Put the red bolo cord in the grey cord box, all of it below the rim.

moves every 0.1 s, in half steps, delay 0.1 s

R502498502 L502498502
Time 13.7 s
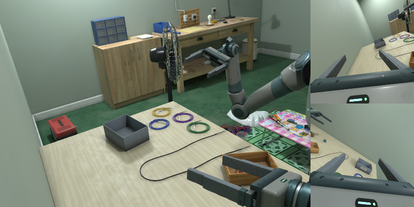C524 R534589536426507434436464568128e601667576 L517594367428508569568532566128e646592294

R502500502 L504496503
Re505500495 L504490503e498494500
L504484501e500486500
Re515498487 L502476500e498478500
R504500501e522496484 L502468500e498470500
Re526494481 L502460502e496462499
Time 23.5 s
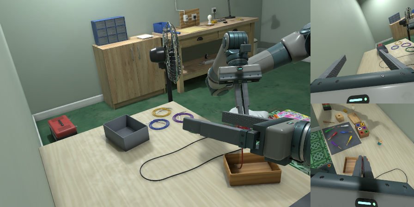C524 R556598426494577436400500509005e559608529 L516564367428508569568532566128e646563294

R498362512
R495374513
R494398511
R494424511
R495454507
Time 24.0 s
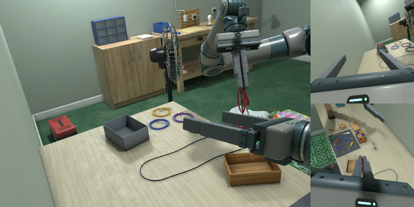C524 R554573428495577437400501509005e551582530 L516564367428508569568532566128e646563294

hold
hold
hold
hold
hold
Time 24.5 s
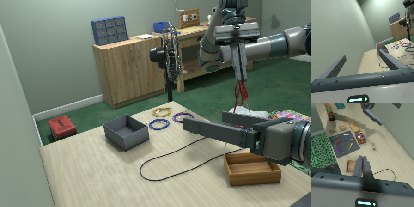C524 R554569428495577437400501508005e550578530 L516564367428508569568532566128e646563294

hold
hold
hold
hold
hold
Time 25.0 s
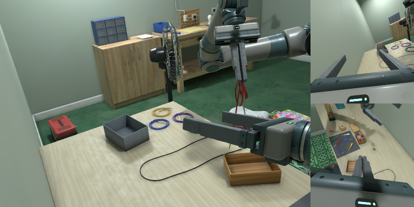C524 R554569428495577437400501508005e550578530 L516564367428508569568532566128e646563294

hold
hold
hold
hold
hold
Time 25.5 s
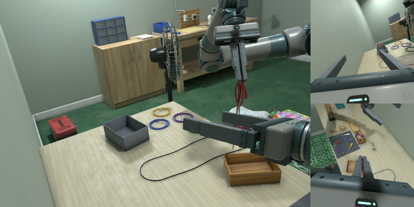C524 R554569428495577437400501508005e550578530 L516564367428508569568532566128e646563294

hold
hold
hold
hold
hold
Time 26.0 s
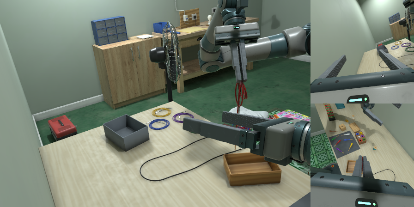C524 R554569428495577437400501508005e550578530 L516564367428508569568532566128e646563294

hold
hold
hold
hold
hold
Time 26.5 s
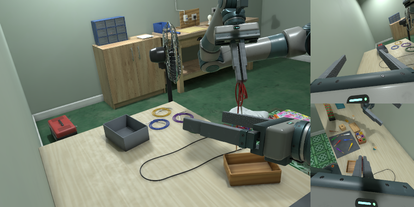C524 R554569428495577437400501508005e550578530 L516564367428508569568532566128e646563294

hold
R497496505500504502500
R490494510500506502500
R478490520500510502500
R464486527500516500500e502478533
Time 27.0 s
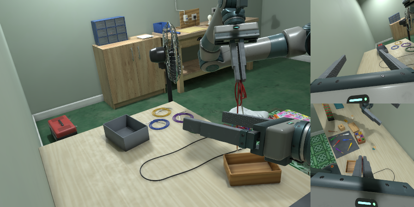C524 R553569429493577437401500510005e550577530 L516564367428508569568532566128e646563294

R447480538498522502500e505462558
R431476547498528502500
R412474562498536502500
R398472571498542502500
R384478579497546504500
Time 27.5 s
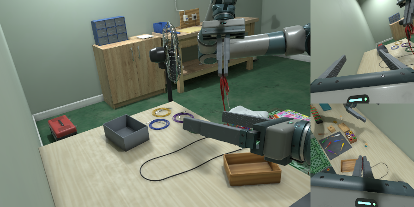C524 R542565436484577438403500525005e551572540 L516564367428508569568532566128e646563294

R377482584499548504500
R374488587499550504500
R374492589499550504500
R376496591497550504500e511500535
R376498591497550504500
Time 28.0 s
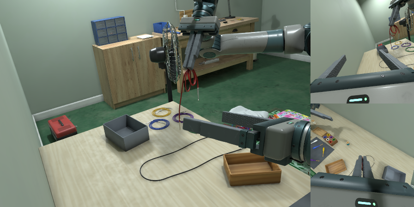C524 R514562454462576447418499557005e554568551 L516564367428508569568532566128e646563294

R375498593499552504500
R376500591499552504500
R376498591499552504500
R376498591499550504500
R378498592499550506500
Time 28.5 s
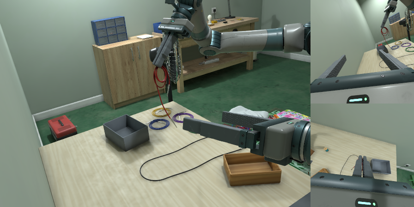C524 R489562472445575462442499582005e555566556 L516564367428508569568532566128e646562294

R380502592499550506500
R387506587499548506500
R394510583497546504500
R404512575499542504500
R413514566499538504500
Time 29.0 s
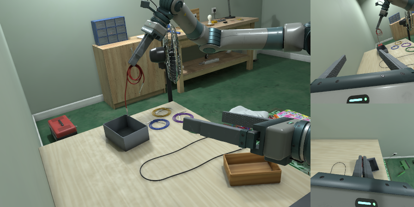C524 R465564489435573481471499596004e555563555 L516564367428508569568532566128e646562294

R430514555499532504500e491500472
R444514546499526504500
R461510533500518502500
R475506522500512502500
R487502512
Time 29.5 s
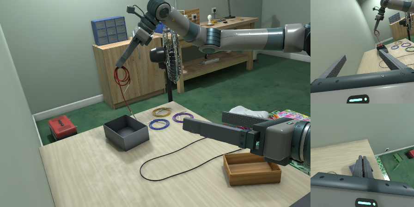C524 R452567499431572493489500599004e554562551 L516564367428508569568532566128e646563294

R497500505
hold
hold
hold
hold
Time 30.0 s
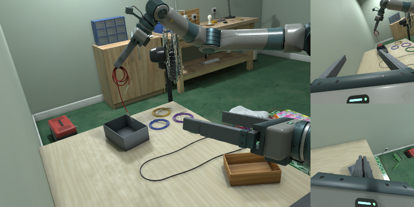C524 R450567500431572494492500600004e554562550 L516564367428508569568532566128e646563294

hold
hold
hold
hold
hold
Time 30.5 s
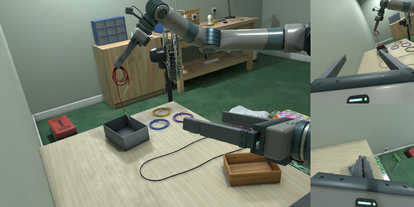C524 R450567500431572494492500600004e554562550 L516564367428508569568532566128e646563294

hold
hold
hold
hold
hold
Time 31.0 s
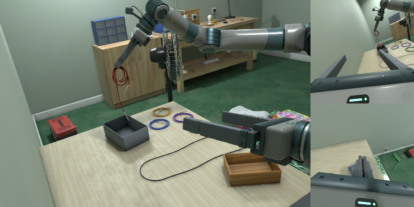C524 R450567500431572494492500600004e554562550 L516564367428508569568532566128e646563294

hold
hold
hold
hold
R502514502
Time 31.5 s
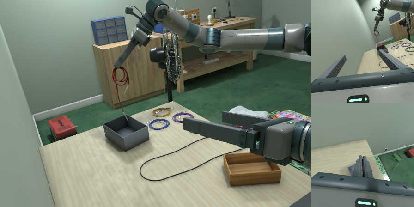C524 R450567500431572494492500600004e554562550 L516564367428508569568532566128e646563294

R502532502
R502560502
R504582503
R504596503
R504602501
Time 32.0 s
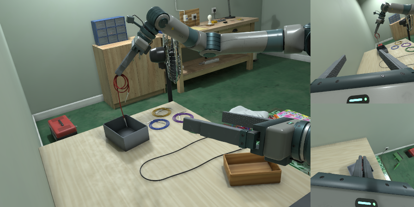C524 R450577500431572495492500600004e554568552 L516564367428508569568532566128e646563294

R504602501
R504604501
R504604501
R502604502
R502604500
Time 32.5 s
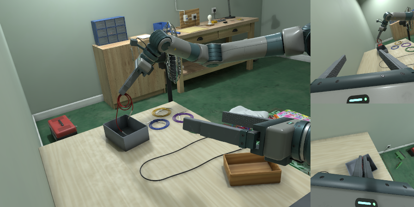C524 R450598500431572494492500600004e556581555 L516564367428508569568532566128e646563294

R502604500
R504602501
R504600501500500500500
R504592501
R504584503
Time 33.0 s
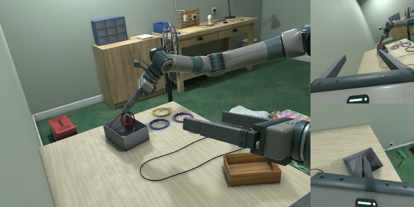C524 R450617500431572494492500600004e560593556 L516564367428508569568532566128e646563294

R500576502
R495574505500500500500
R491566506
R484560509
R478552510
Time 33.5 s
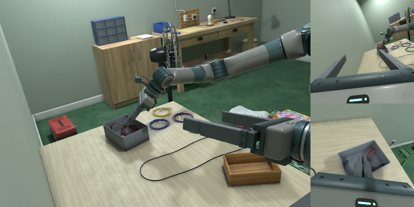C524 R449634500431572494492500600004e562602555 L516564367428508569568532566128e646563294

R473548511
R473542511
R477534512
R486522509
hold
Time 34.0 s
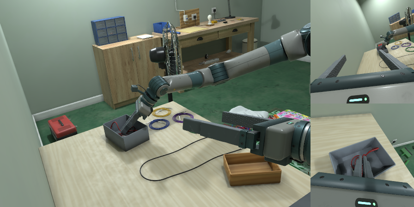C524 R443645502431572494491500600004e562604551 L516564367428508569568532566128e646563294

hold
hold
hold
R502496502500500500530
hold
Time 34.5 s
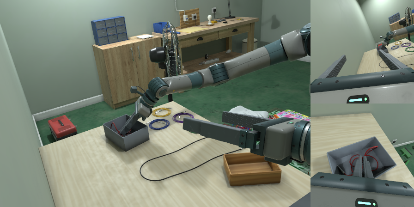C524 R443645503431572494491500600004e562605551 L516564367428508569568532566128e646563294

hold
hold
R502490500
R504478501
R508458502
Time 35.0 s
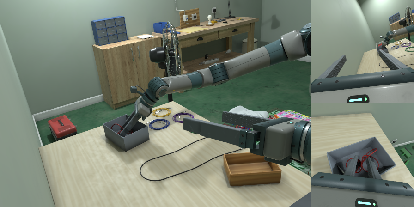C524 R443645503431572494491500600034e562605551 L516564367428508569568532566128e646563294

R512436502
R516418503
R522410502
R536406505
R554406507
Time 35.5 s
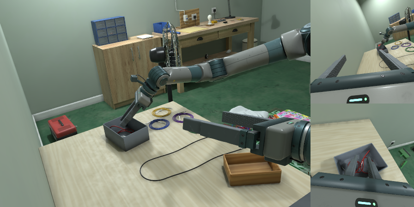C524 R445631503431572494491500600034e561600554 L516564367428508569568532566128e646563294

R572406508
R586408509
R592412508
R592416510
R582428508
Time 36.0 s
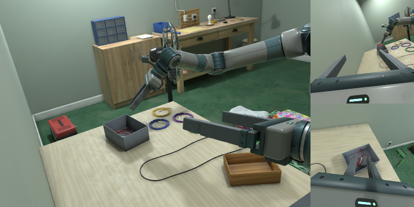C524 R460613504431572494491500600034e563594563 L517564367428508569568532566128e646563294

R564444507
R542464504
hold
R510492502
hold
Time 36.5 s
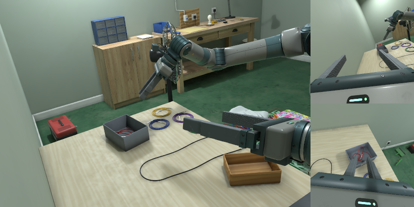C524 R470604505431572494491500600034e565591569 L516564367428508569568532566128e646563294

hold
hold
hold
hold
hold
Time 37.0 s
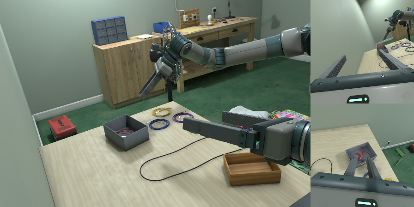C524 R470604505431572494491500600034e565591569 L516564367428508569568532566128e646563294

hold
hold
hold
hold
hold
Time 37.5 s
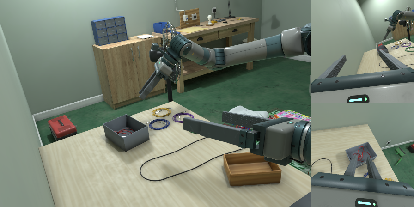C524 R470604505431572494491500600034e565591569 L516564367428508569568532566128e646563294

done
